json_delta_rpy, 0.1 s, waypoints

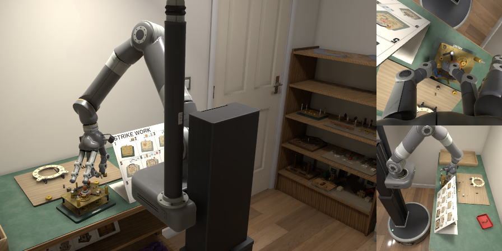R 484 121 143, -19 -3 -98, -44 90 5, 8, tips 0 -18 176, 30 121 160, 0 14 178, -30 123 159. Base. Camera -746 699 842, 71 -61 -35, -65 -76 3

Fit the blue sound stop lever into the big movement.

{"arm": {"position": {"x": 0.1, "y": -1.2, "z": -29.9}, "grip": 0.00, "thumb": {"thumb_x": 0.0, "thumb_y": 8.9, "thumb_z": -3.5}, "index": {"index_x": 0.0, "index_y": 0.3, "index_z": -0.2}, "middle": {"middle_x": 0.0, "middle_y": -13.4, "middle_z": -5.5}, "ring": {"ring_x": 0.0, "ring_y": 0.3, "ring_z": -0.2}}, "base": {"forward": 0.0, "left": 0.0, "turn_left": 0.1}}
